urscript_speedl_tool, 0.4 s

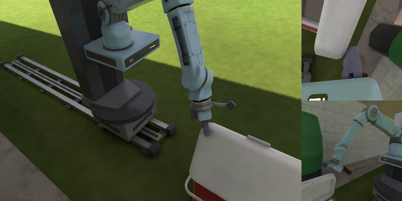R 154 547 474, 16 89 -42, 0 -43 -90, 0. Camera 1088, -5 64 77, 100 7 0

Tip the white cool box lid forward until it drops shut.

speedl(in_tool([0.053, -0.066, -0.005, 0.00, 0.00, 0.00]), a=5)
rq_move(254)
